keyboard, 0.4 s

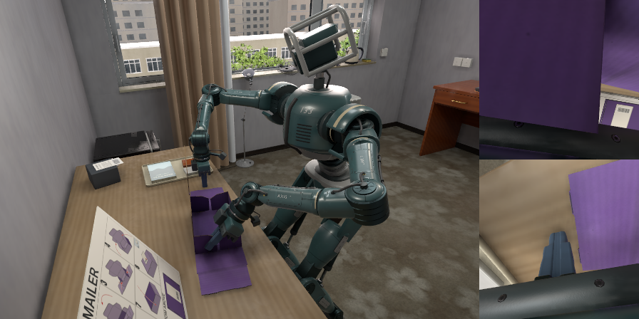R -170 622 1065, -1 100 6, 22 6 -97, 0. L -114 606 680, -66 73 -15, 22 0 -98, 1. Base. Camera 1437, -2 43 90, 100 4 0

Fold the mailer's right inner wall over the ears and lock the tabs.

R> f7 L> x1
